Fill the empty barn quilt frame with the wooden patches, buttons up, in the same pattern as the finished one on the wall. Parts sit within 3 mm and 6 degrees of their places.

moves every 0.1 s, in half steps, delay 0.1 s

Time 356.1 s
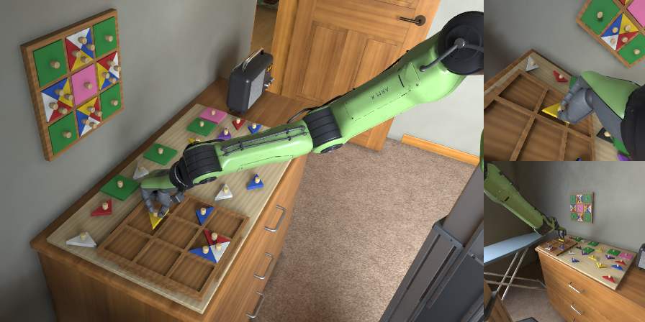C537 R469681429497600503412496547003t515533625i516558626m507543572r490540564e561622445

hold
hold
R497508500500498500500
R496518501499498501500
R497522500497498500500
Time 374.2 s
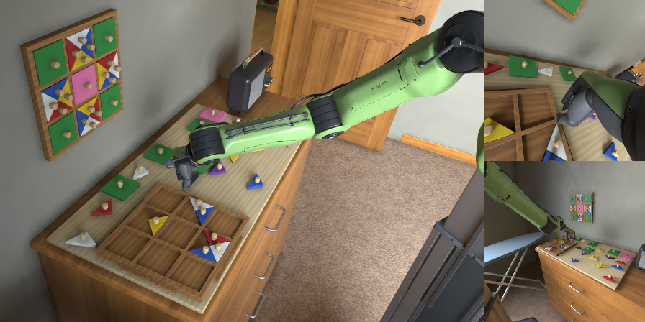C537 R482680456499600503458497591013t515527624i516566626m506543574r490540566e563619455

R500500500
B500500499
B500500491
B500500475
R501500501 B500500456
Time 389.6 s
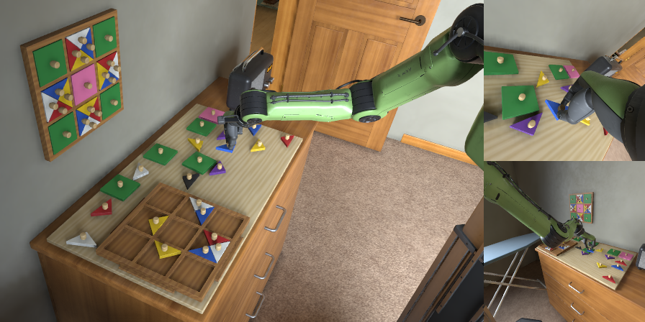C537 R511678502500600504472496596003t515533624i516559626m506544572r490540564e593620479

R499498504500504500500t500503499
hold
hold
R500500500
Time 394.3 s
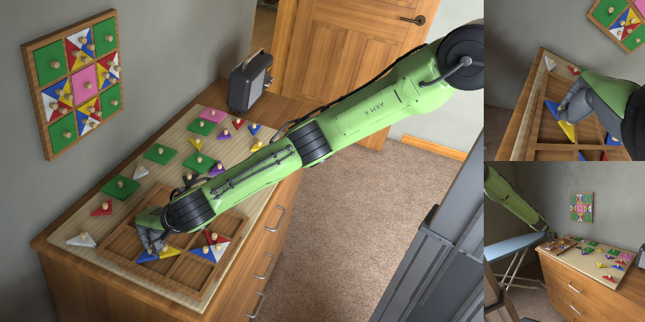C537 R470687406498600502425498566003t515533624i516559626m506544572r490541563e550620429

R500500500500500500500
hold
R500500500
hold
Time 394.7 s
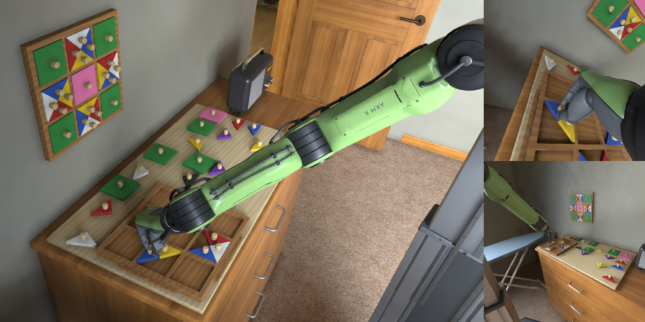C537 R470687406498600502425498566003t515533624i516559626m506544572r490541563e550620429

hold
R500498500t500501500i500499500
R500496500t501500500i500499500
Rt500498500i500501500
R500496500t500497500i500503500
R500490500501500501500t500496500i500505500
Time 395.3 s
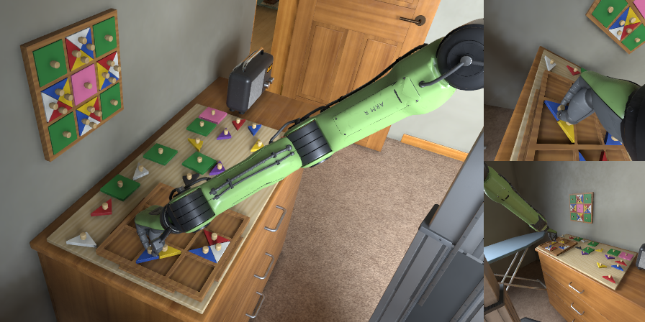C537 R470687406498600502425498566004t515532624i516559626m506544572r490541563e550620429

R501480499t500496500i499506500m500500501r500500501
R504468499503506503500m500500502r500499502
R506460500504510501500
R508472500503516500500r500500502
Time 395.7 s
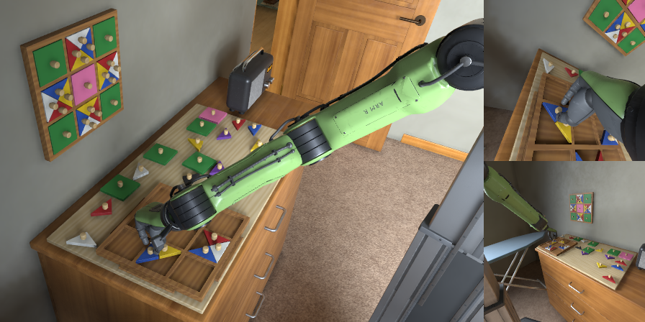C537 R470682406497600503427495568011t515528624i516565626m506544573r490540564e549619431

R508488500500516500500m500500501r500500501
R507498499499514499500r500500501
R504500499499508499500
hold
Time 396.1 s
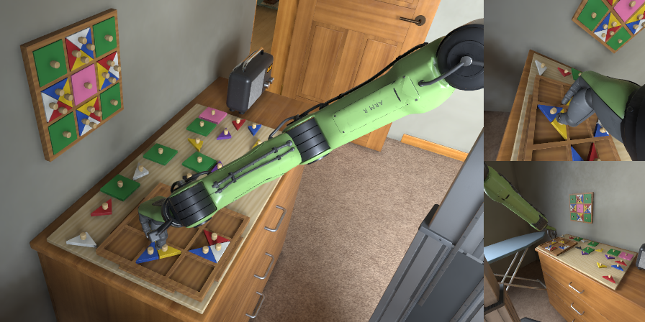C537 R472679406498600504434496575012t515528624i515566626m506544574r490540566e549619429

R503500500500502500500
hold
R500500500
hold
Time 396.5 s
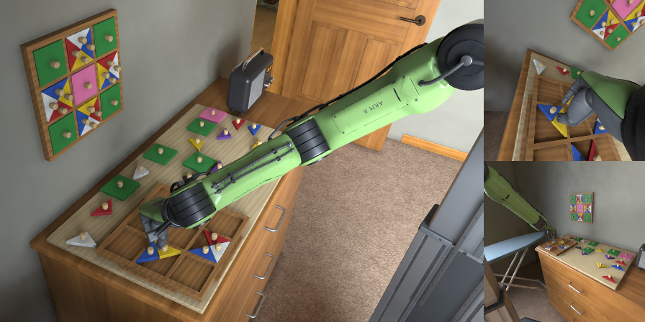C537 R472679406498600504435496576012t515528624i515566626m506544574r490540566e549619429

B498500494
B496500484
B492500471
B489500459
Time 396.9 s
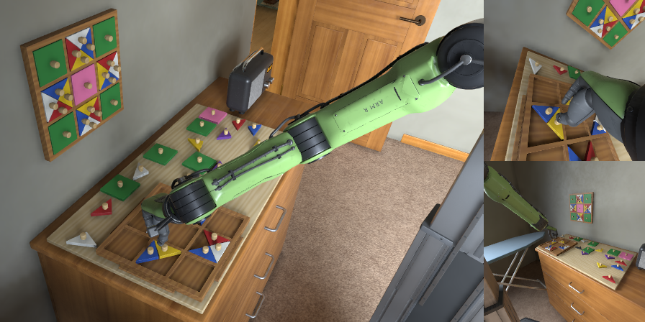C537 R473680411498600504437496578012t515528624i515566626m506544574r490540566e550619431

R501500504 B486501448
B484501438
R503500503 B481501431
B479501426
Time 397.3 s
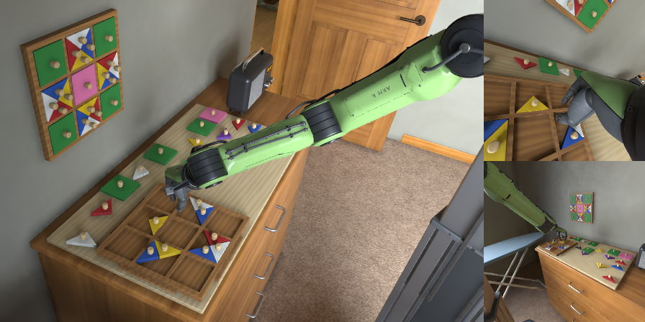C537 R484680446499600504452496588012t515528624i515566626m506544574r490540566e564619453

B478502421
R501498501 B478502417
B478502416
B478502418
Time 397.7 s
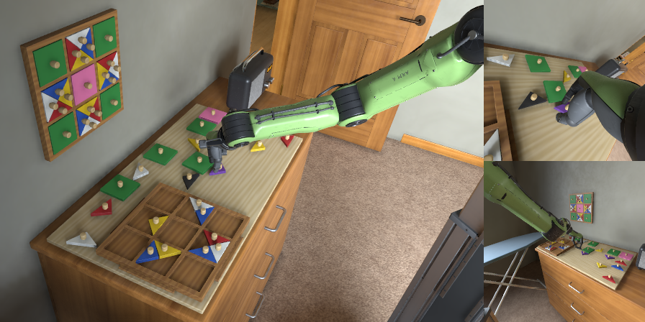C537 R504680483500600505471496595012t515528624i515566626m506544574r490540566e580619471

B478502421
B479502426
B481501433
B484501440
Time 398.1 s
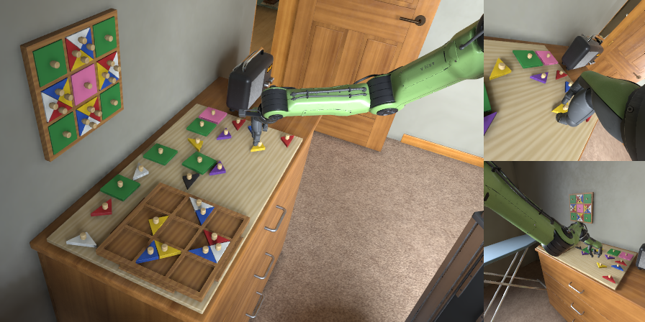C537 R534680518501600504493496600012t515528624i515566626m506544574r490540566e606619489

B487501449
R497498497 B489501458
B492501471
B495501483
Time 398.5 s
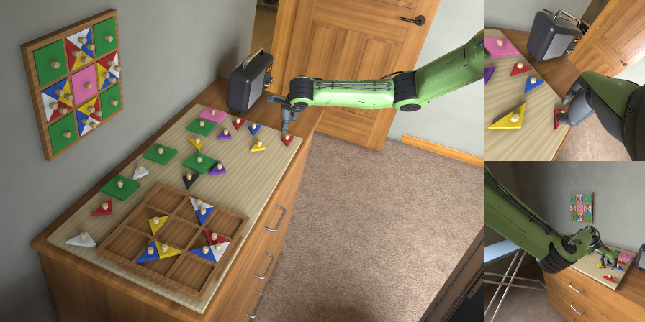C537 R556680535501600504506496600012t515528624i515566626m506544574r490540566e625619498

R497500497
hold
hold
hold
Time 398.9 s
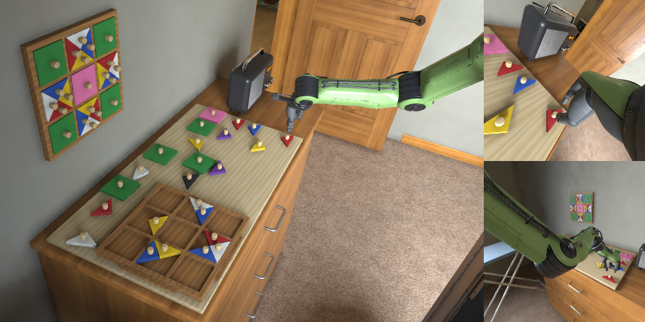C537 R559680537501600504508496600012t515528624i515566626m506544574r490540566e629619499

hold
R503510500499500501500 B500500500
R501522499497498500500
R501536499496496501500
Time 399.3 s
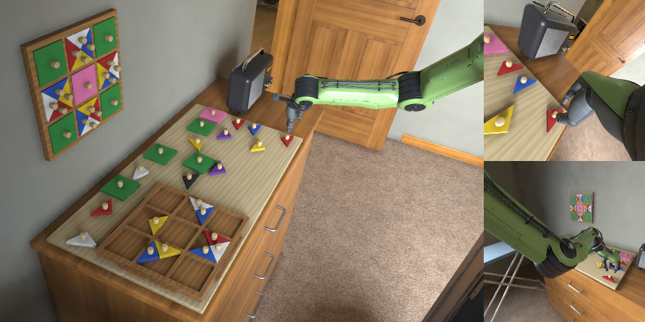C537 R559682537501600503508497600012t515528624i515566626m506544574r490540566e629620499

R500540500496496501500
R501534501496496501500
R500522500
R500510500
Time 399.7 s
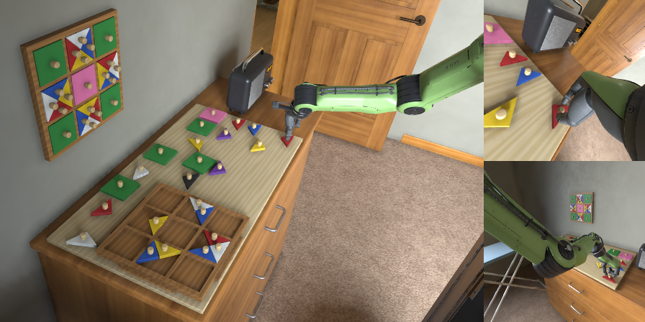C537 R559688537500600501505499600012t515528624i515566626m506544574r490540566e629621497

hold
R500500500500500500500
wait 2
R501502499t500505500i500494500
R503502500
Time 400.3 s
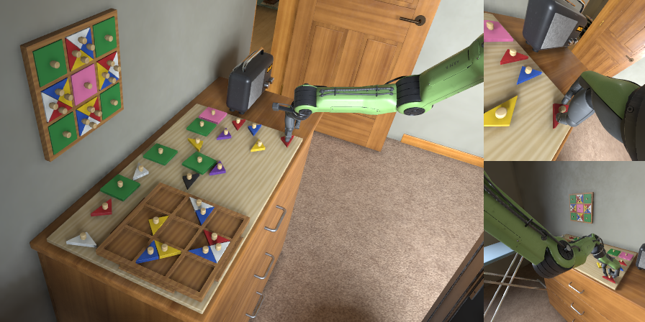C537 R559689537500600500505500600012t515528624i515566626m506544574r490540566e629621497

Rt500505500i500494500
Rt500505500i501493500
Rt500504500i501494500
Rt500501499i501497499
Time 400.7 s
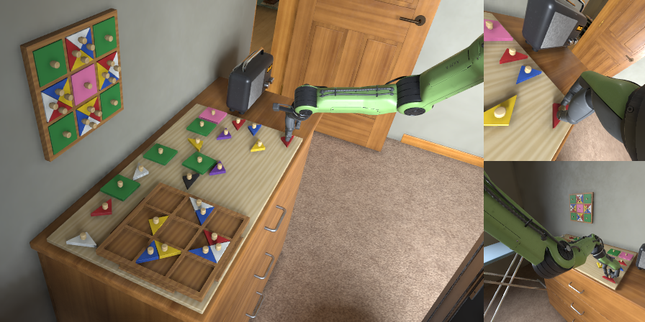C537 R559689537500600500505500600003t515533625i516559626m506544574r490540566e629621497

Rt500502499i500497498m500500499r500500499
R500498500t500502499m500500498
R500490500501500499500i500498499r500500498
R500476497503502500500m500500498
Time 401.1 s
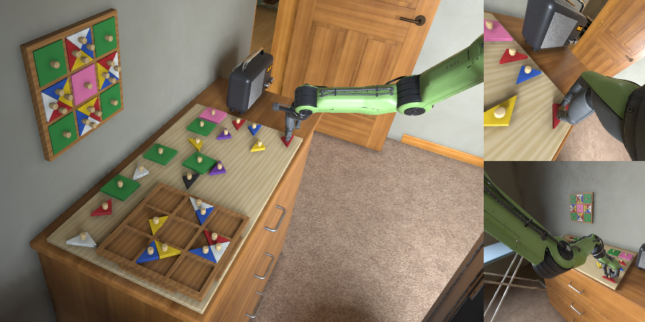C537 R559689537500600500505500600004t515532624i516558625m506544573r490540565e629621497

R500462497504508499500
R503454497504514499500
R503460497503524500500
R503472497501532501500
